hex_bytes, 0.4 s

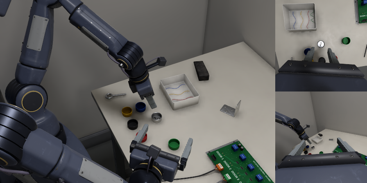R 52 754 607, 37 14 92, 93 5 -38, 110. L 19 939 923, 30 95 6, 20 0 -98, 45. Camera 1049, -2 70 72, 100 3 0

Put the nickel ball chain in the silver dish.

8008008008008008000007F07FD7A7800800800972
